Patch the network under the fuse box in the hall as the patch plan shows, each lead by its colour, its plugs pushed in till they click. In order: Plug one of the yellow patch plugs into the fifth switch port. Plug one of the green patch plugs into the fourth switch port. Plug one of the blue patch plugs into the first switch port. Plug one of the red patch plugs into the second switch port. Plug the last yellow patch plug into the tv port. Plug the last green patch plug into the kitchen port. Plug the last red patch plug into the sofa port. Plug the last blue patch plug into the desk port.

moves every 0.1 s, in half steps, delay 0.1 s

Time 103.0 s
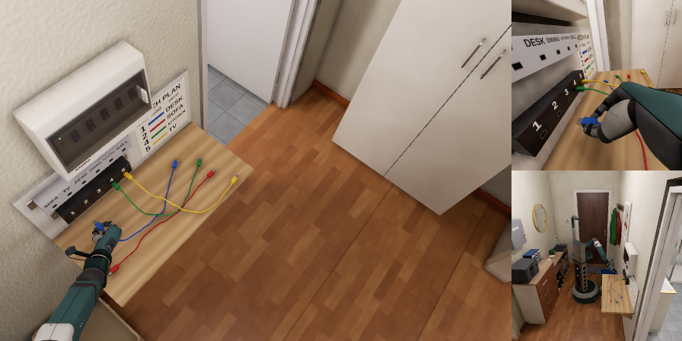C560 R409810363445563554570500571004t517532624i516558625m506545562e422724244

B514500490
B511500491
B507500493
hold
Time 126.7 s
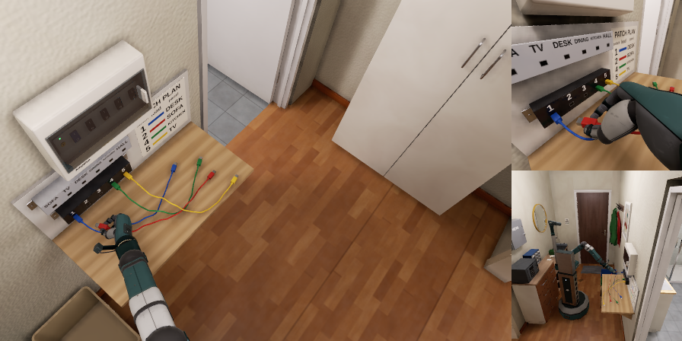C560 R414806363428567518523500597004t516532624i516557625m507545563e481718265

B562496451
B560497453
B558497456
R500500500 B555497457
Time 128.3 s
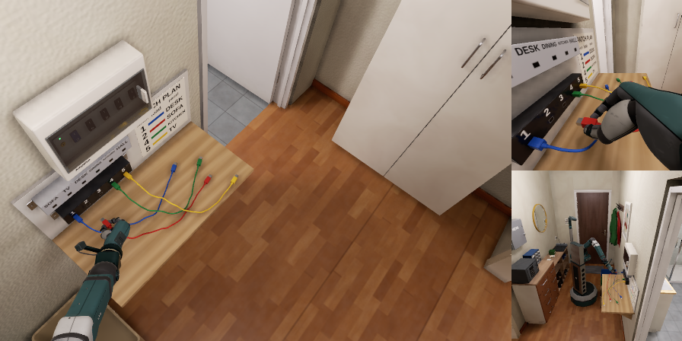C560 R415806365443567548565500576004t516532624i516557625m507545563e434718247

hold
hold
hold
hold
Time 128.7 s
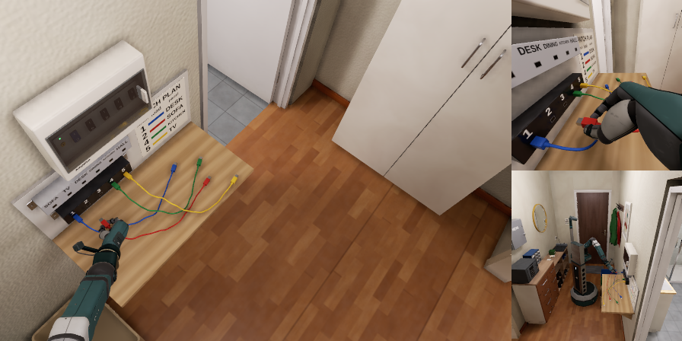C560 R415806364444567549565500576004t516532624i516557625m507545563e432718247

hold
hold
hold
hold
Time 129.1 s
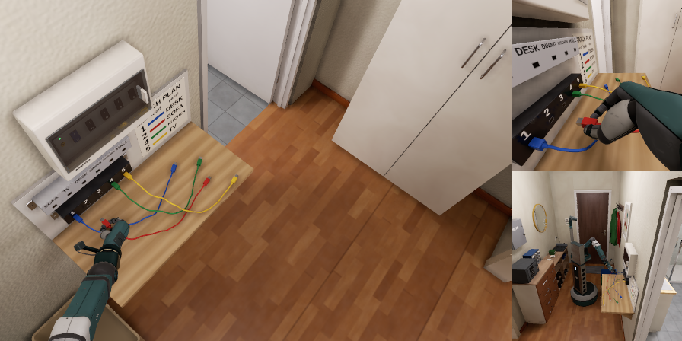C560 R415806365444567549565500576004t516532624i516557625m507545563e432718247

hold
hold
hold
hold
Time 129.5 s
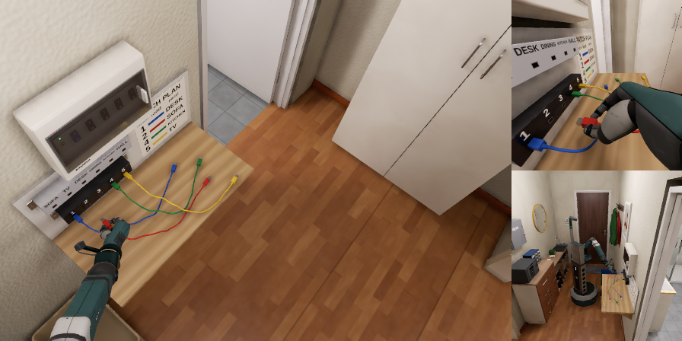C560 R416806365444567549566500576004t516532624i516557625m507545563e432718247

hold
hold
R479514523502498502500
R456528545504494501500
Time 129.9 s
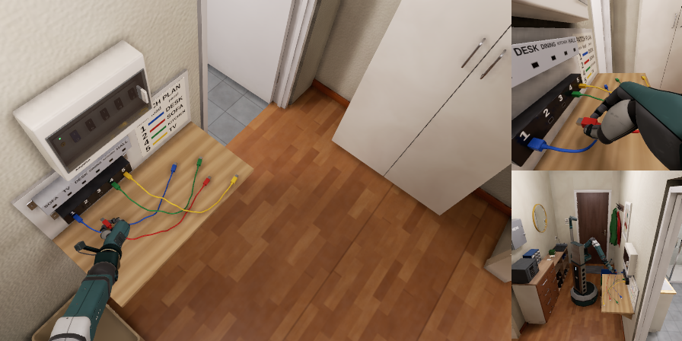C560 R416806365444567549566500576004t516532624i516557625m507545563e432718247

R453532549504494501500t502515495i502486495
R460524542505496503500t503518494i503484493
R466514531504496501500t503520493i504481492
R471506524t502523492i504478491
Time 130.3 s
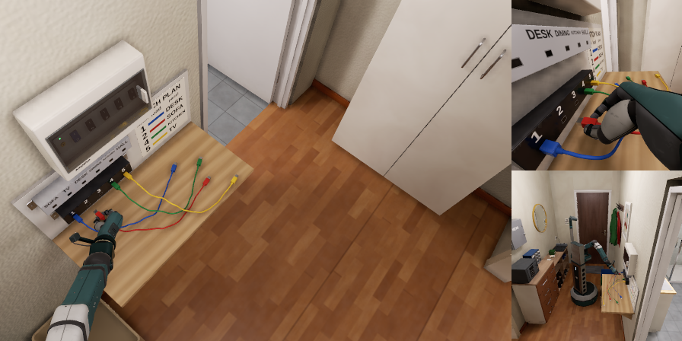C560 R406812374441564549563499578004t516532624i516557625m507545563e429728255

R482502515500498502500t502521492i502480491
Rt502513496i499486495m500500499
Rt503512496i501487495
hold
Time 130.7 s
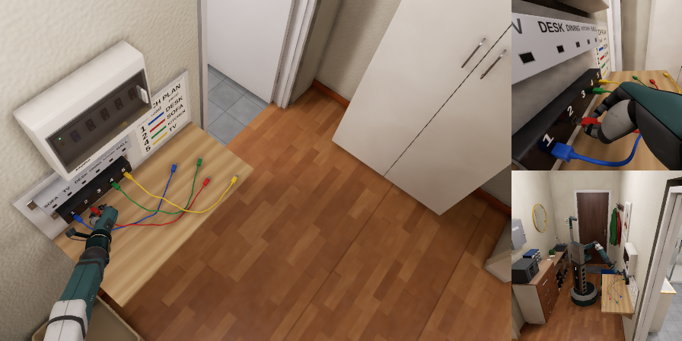C560 R402813378440564548561498579004t516533624i516558625m507545563e427732257

hold
hold
hold
hold
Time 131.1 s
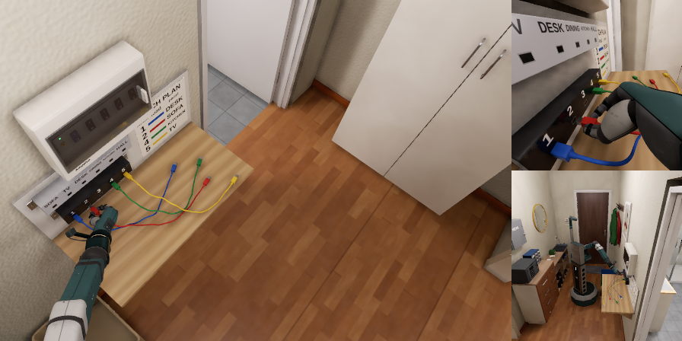C560 R402813378440564548561498579004t517532624i516558625m507545562e427732257

hold
R498500502502498498500
R496502503501498496500
R496502503499498496500
R497500505
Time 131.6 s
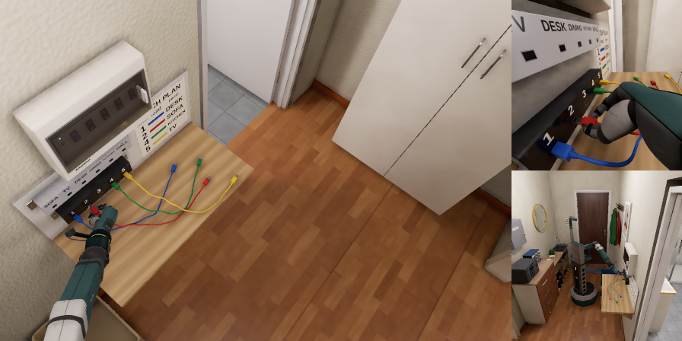C560 R402813378440564548560497580004t517532624i516558625m507545562e427732257

R495500505
R494498503
R494498503500500500500
R496498503t500513496
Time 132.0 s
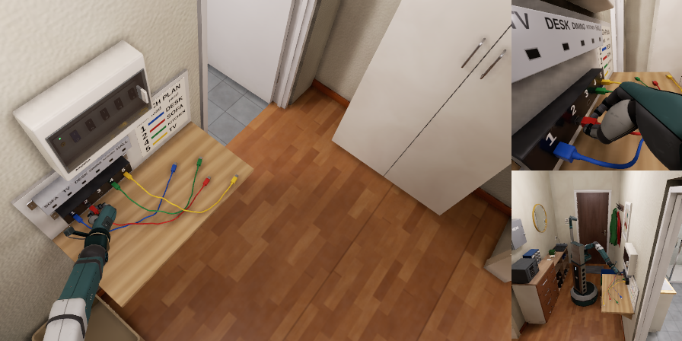C560 R401813379440565547560497580004t517532624i516558625m507545562e427733258

R496500503
R494500503
R492500503502500500500t501514496i502485495m500500501
R493500505t502517495i503483493
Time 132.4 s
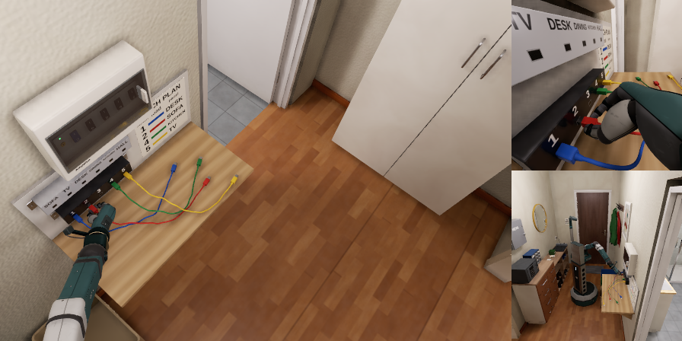C560 R400813380440565547560497580004t516532624i516558625m507545562e426733258

R494502503500500500500t503519493i504480491
Rt503522492i504477490
R494500501t502524490i501474487
Rt502526489i500471485
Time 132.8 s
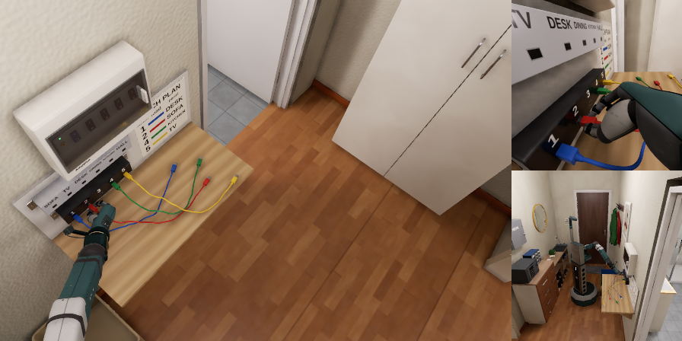C560 R400813380440565547559497580003t517533624i519558626m507545563e426734258

Ri504472486
R500502502
Rt504527489
R496500503
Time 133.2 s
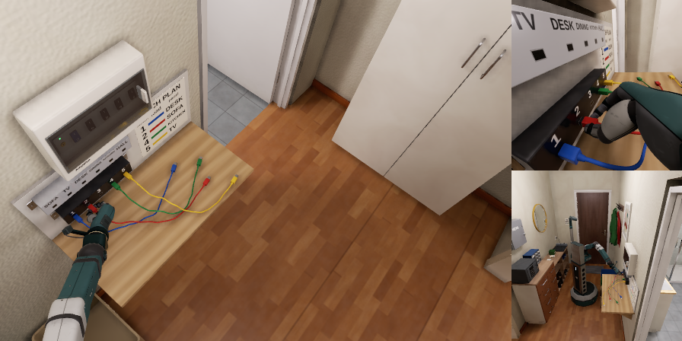C560 R399813380440564547559497580003t516533624i516558625m507545563e426734258

R492500503500498500500
R488502504
R487502506
R485502508500498500500
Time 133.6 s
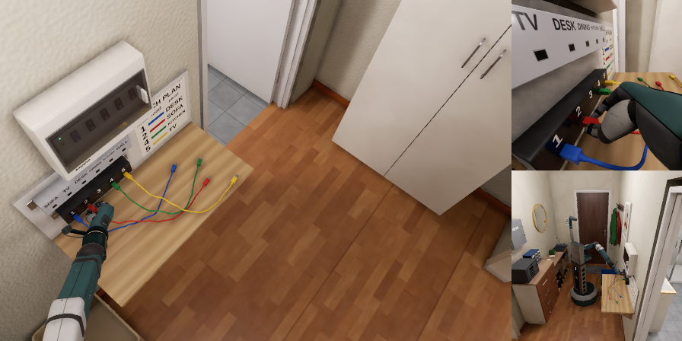C560 R399813380440564547559497581003t515534624i516558625m507545563e426734258

R483502508
R479502509
R477504509500498500500
R481502507t504527489i506471486
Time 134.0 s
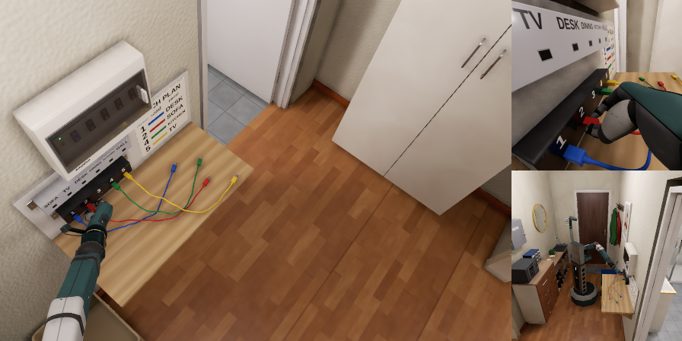C560 R397813381439565546559497581003t515534624i516558625m507545563e425735259

R479502509
hold
hold
hold
R493504505
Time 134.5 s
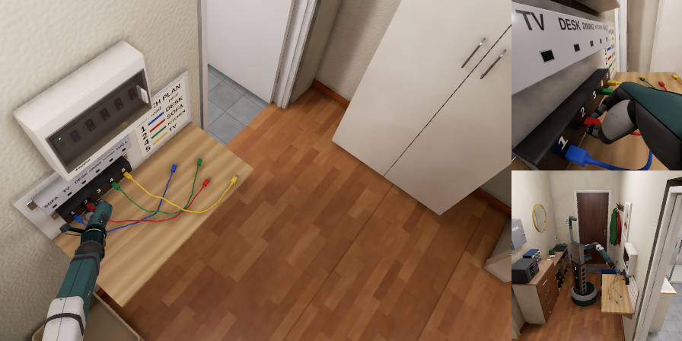C560 R397812381439565546558497581003t513534623i516558625m507545563e425735259

R500504502
R502504500500500500500
R504504497500500500500
hold
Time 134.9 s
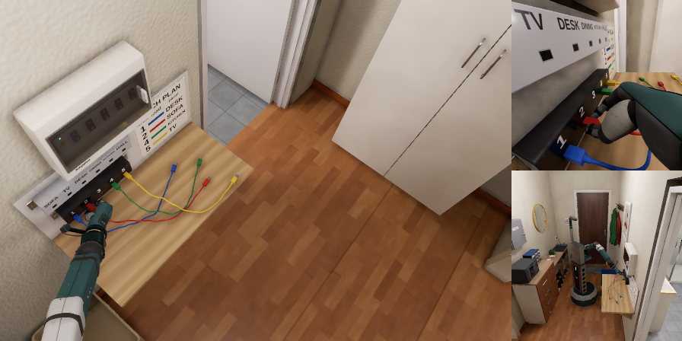C560 R397812381439565546559497581003t514534624i516558625m507545563e425735259

R502502500
Rt503527489
R502502500500500500500
hold
hold
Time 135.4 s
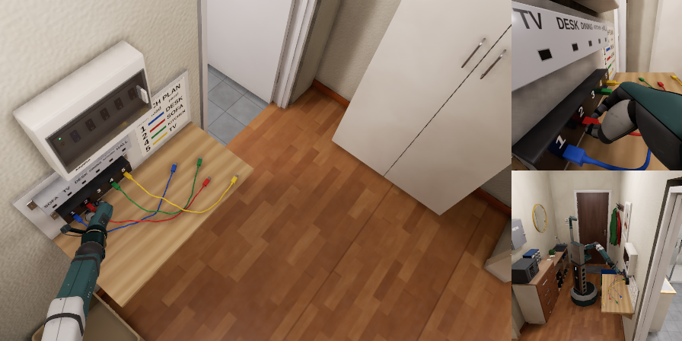C560 R398813381439564547559497581003t515533624i516558625m507545563e425735259

R500502500t501515495i503485494
Rt500501500i500501500
R500502500t500498500i499502500
Rt500496500i499504500
Rt500490500i499511500m500500502
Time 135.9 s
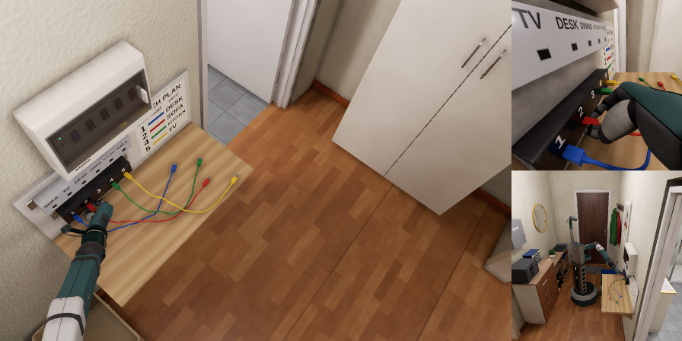C560 R398813381439565547559497581006t515531624i516560626m507545563e425735259

R504494497500500498500t500488500i499512500m500500504
R522468483501500496500t500494500i500508500m500499504
R540444468501500490500t500499500m500499507
R539450464501494480500m499499507
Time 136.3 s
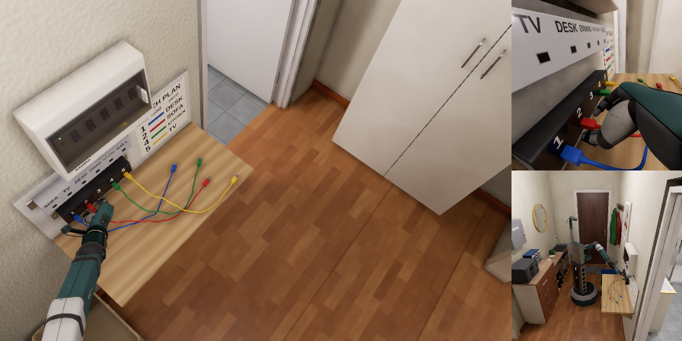C560 R399812381440565546559496581021t515521624i515570626m507545566e426732257

R526470472502486471500
R517484479503484467500m500500502
R517488479503484467500m500500501
R515490480502484469500m500500501
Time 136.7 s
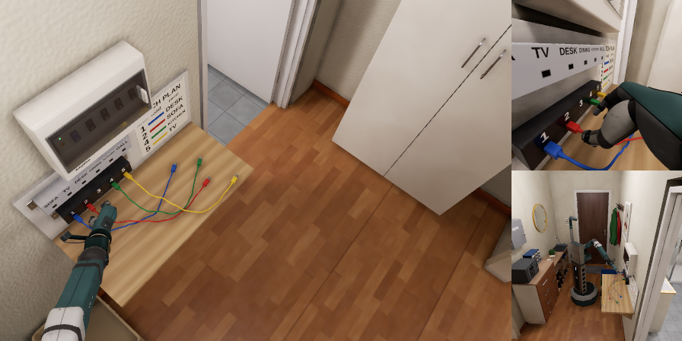C560 R406803374449574544552485584021t515522624i515572626m506543573e429723251

R514492482502484469500
R512498482503482467500
R512496482504482469500
R512496482502482469500
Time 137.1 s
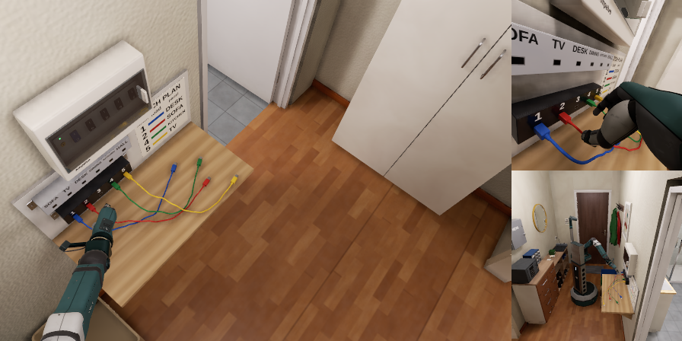C560 R410802369463584540535473590021t515522624i515572626m506543574e430719247

R510496482502482469500
R510496482502482469500
R512496482502482469500
R512496484502482469500
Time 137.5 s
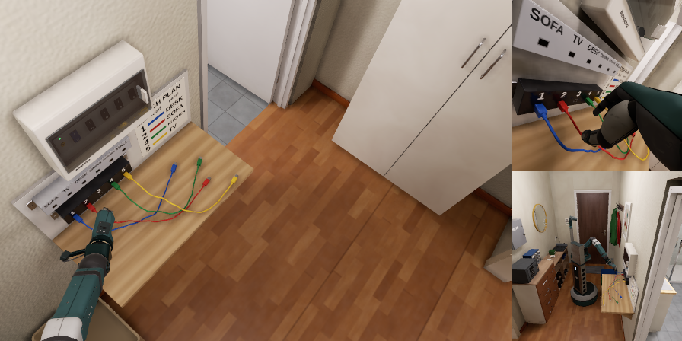C560 R414801365480591537512464593021t515522624i515572626m506543574e431716245

R512498482502482469500
R512498482502482469500
R512498482504482469500
R512498482502482469500
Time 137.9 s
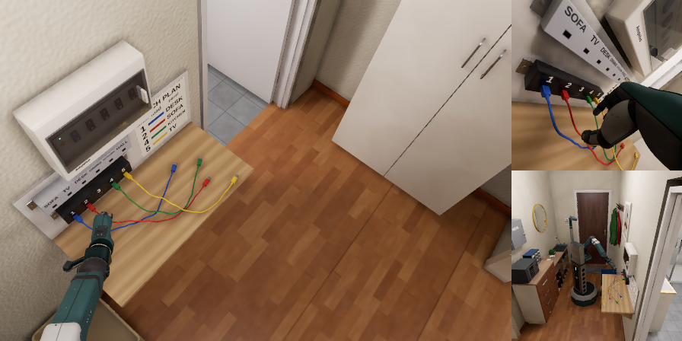C560 R417800361497593537491463592021t515522624i515572626m506543574e431713242

R512498482502482469500
R512498482502482469500
R511498480502482469500
R511498480502482469500
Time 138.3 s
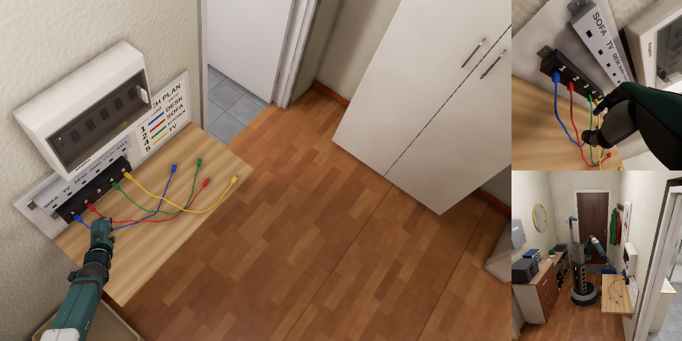C560 R420800357512591540472465589021t515522624i515572626m506543574e432711239

R512498482502482469500
R512500482502482469500
R512500482502482469500
R514498482502482469500
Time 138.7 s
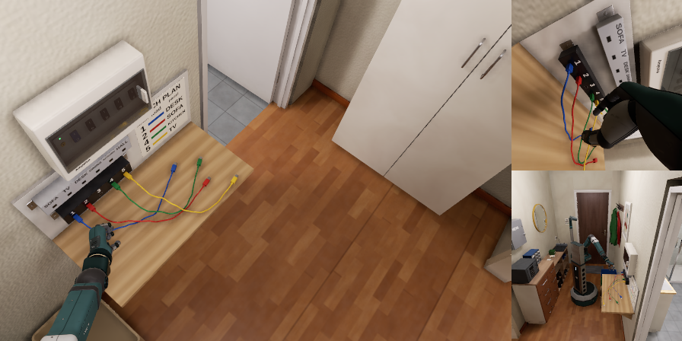C560 R423800353527586544452473583021t515522624i515572626m506543574e432709236

R513500480502482469500
R513500480502482469500
R514500482502482469500
R514500482502482469500
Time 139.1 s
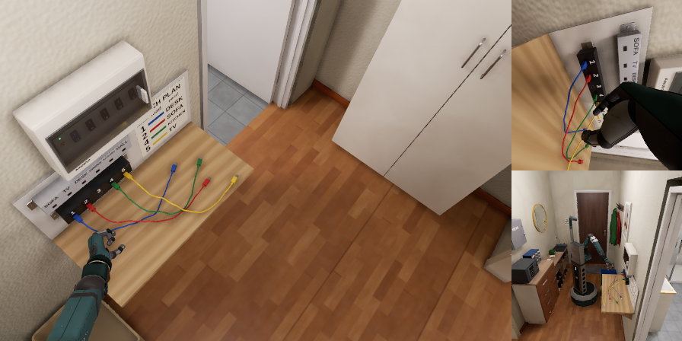C560 R426799349540577550435485575021t515522624i515572626m506543574e432707233

R514500482502484471500
R508500489502490484500
hold
hold
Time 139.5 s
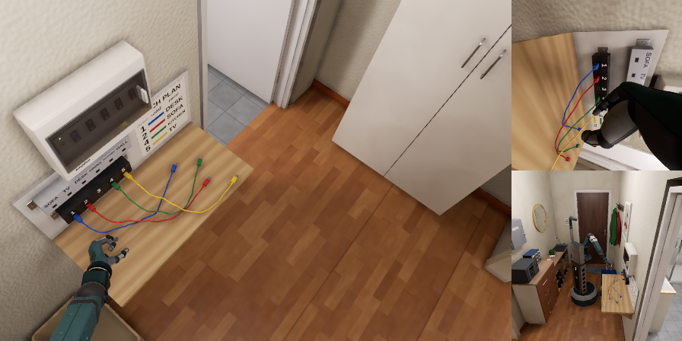C560 R429799345548567557424499565021t515522624i515572626m506543574e433705231

B499500501
B495500506
B486500515
B476499526
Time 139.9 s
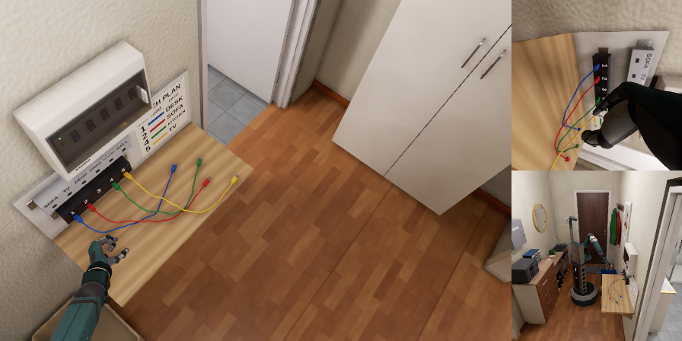C560 R429799345548567557424500565021t515522624i515572626m506543574e433705231

B467499537
R500498500 B458498546
B450498554
R500500500 B445497560
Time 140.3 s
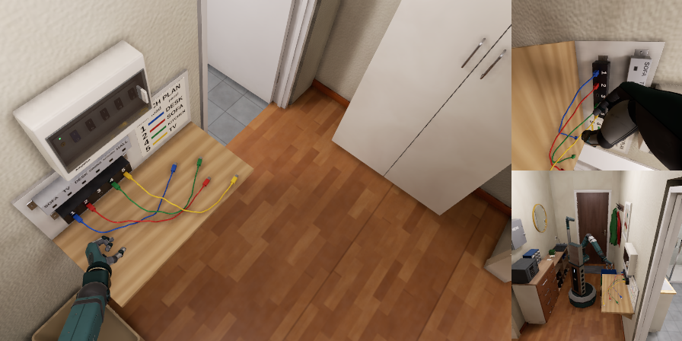C560 R425799345542567562417500556021t515522624i515572626m506543574e442705232

B440496566
R498502500500498498500 B436496570
B434496570
R500500500500500500500 B433495572
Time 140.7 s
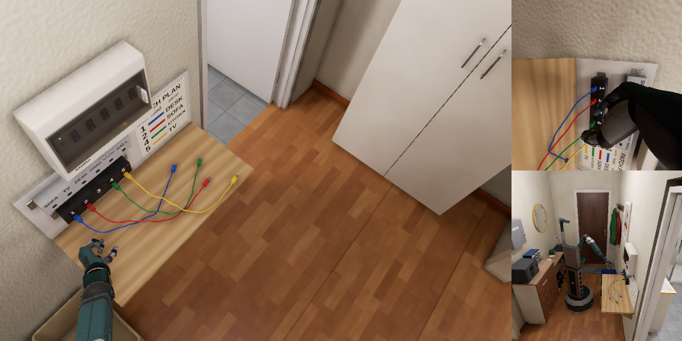C560 R420799345528566569408500538021t515522624i515572626m506543574e459705237

B434495572
B437496567
B441496563
B446497558
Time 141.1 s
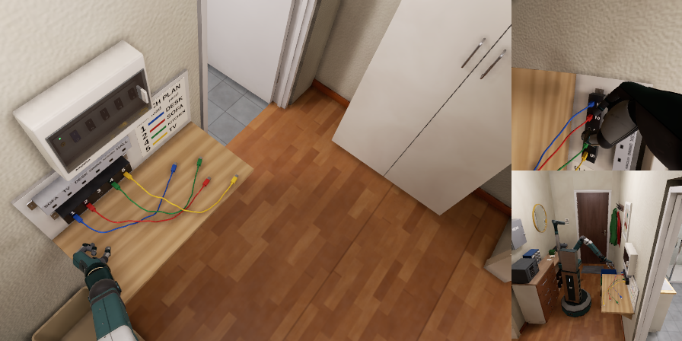C560 R414799343512566574401500517021t515522624i515572626m506543574e476705246

B453497550
B461498542
R498500500 B470499531
B479499521
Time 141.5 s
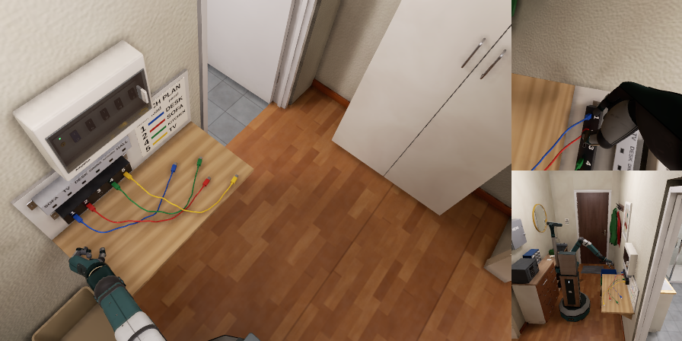C560 R410799340500567575400500500021t515522624i515572626m506543574e487705255

R500500500 B489499512
B494499501
B489499487
B478500471
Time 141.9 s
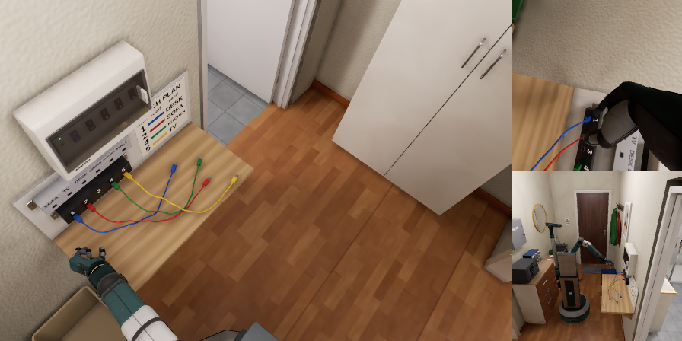C560 R410799341498566575400500497021t515522624i515572626m506543574e490705259

R505500507 B466501454
R505500505 B457502442
R502500502 B451503434
B447503428
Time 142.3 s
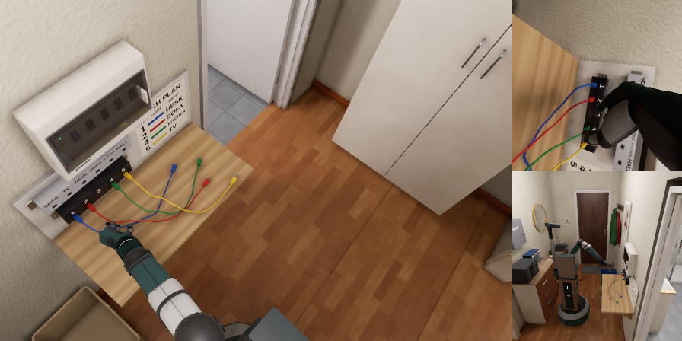C560 R432799366507566575400500509021t515522624i515572626m506543574e501705275

B445504428
B447504430
R500498498500500500500 B452503437
B460502448
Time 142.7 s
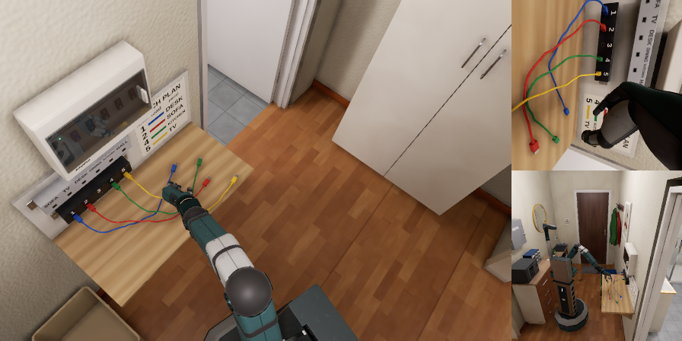C560 R477799402522566571405500530021t515522624i515572626m506543574e525705298

B470502460
B481501474
R498500498
R495500497500500500500
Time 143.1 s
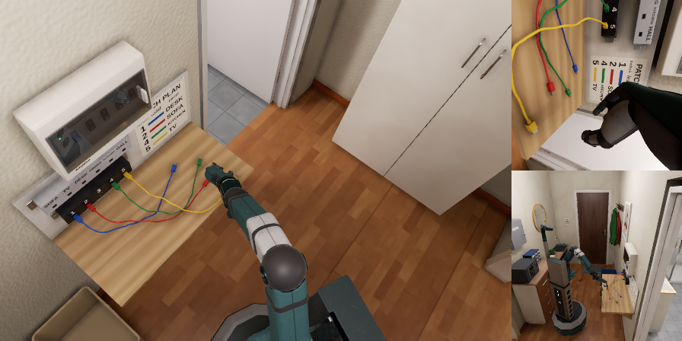C560 R507799418531567568409500542021t515522624i515572626m506543574e541705309

hold
hold
hold
hold
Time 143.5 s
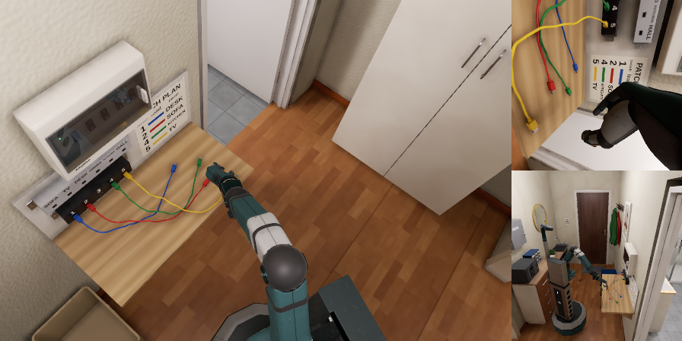C560 R506799418531567568409500542021t515522624i515572626m506543574e541705309

hold
hold
R502506502
R511540506500502500500
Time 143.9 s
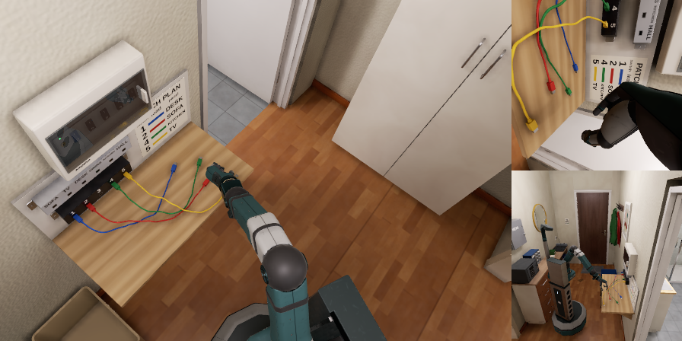C560 R506799418531567568409500542021t515522624i515572626m506543574e541705309

R520576511500504500500
R524588513500506500500
R522582511
R520572509500504500500
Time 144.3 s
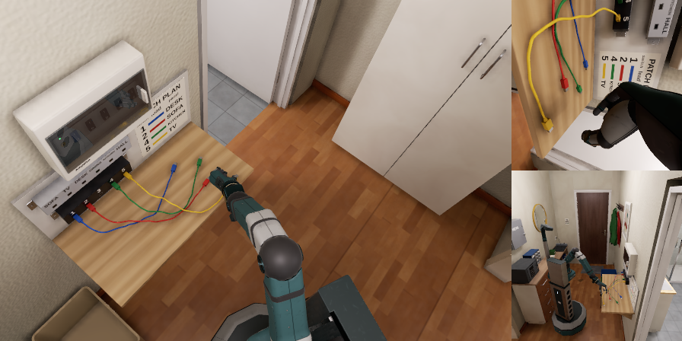C560 R510812420533567567410500544021t515522624i515572626m506543574e540711317

R518558510500504500500
R511534505
hold
hold
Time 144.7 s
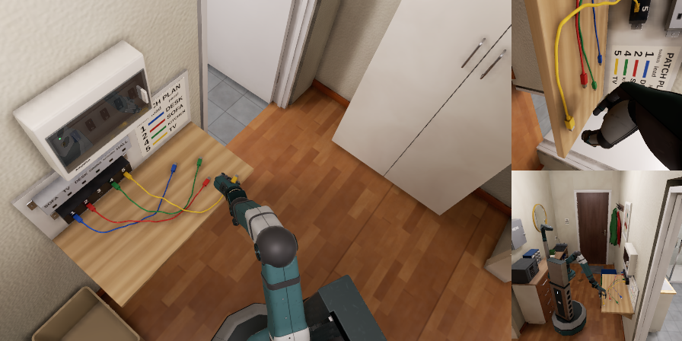C560 R513824422534567566411500546021t515522624i515572626m506543574e539717324

R500500500
R500504502
R502524512
R503542522500502500500
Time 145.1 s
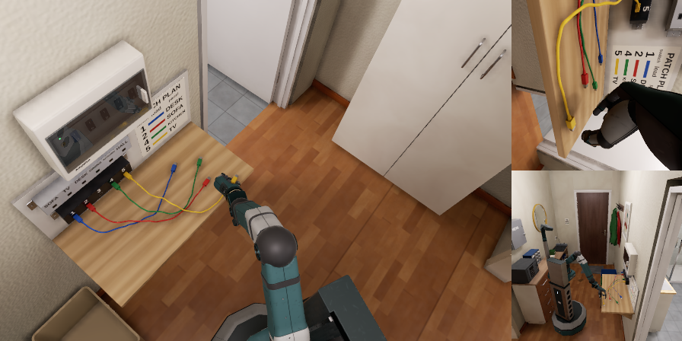C560 R513825422535567566411500546021t515522624i515572626m506543574e539718324

R505548523
R507542519500502500500t500505500i499494500
R506532515
R506526513500502502500t500505500i500494500
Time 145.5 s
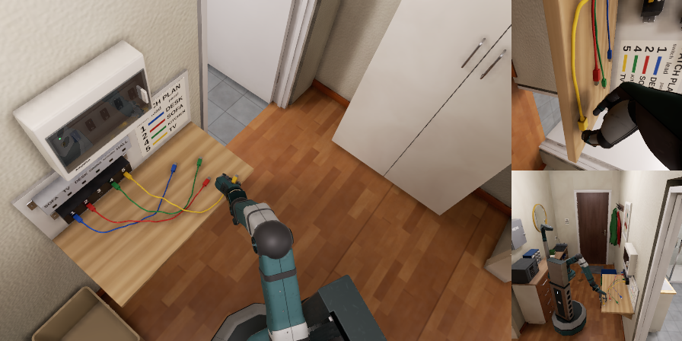C560 R515835426536567565412500548019t515523624i515570626m506543574e538725331

R503514508t500504500i501493500
R500504502500500500500t500504500i501493500
Rt500504500i500493500
Rt500504500i501493500
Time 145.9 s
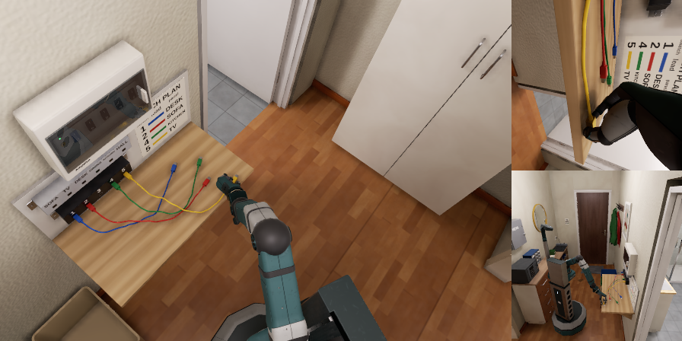C560 R515838428536567565413500549009t515529624i516562626m506543574e537728333

Rt500504500i501493500
Rt500503499i501495498
Rt501507498i502491496m500500498
Rt501509497m500500497
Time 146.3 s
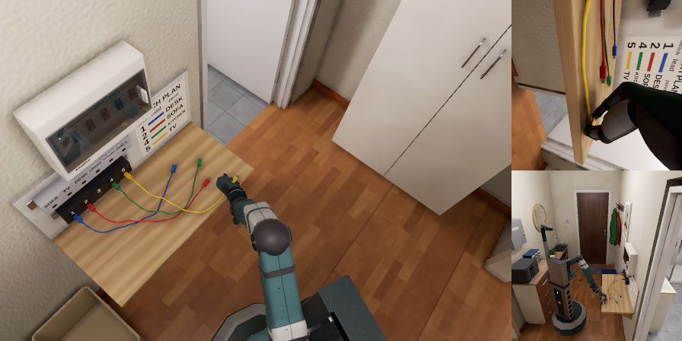C560 R515838428536567565413500548005t515530625i516558627m506543574e537728333

Rt501506498i501495498m500500497
Rm500500497
Rm500500497
Rm500500497
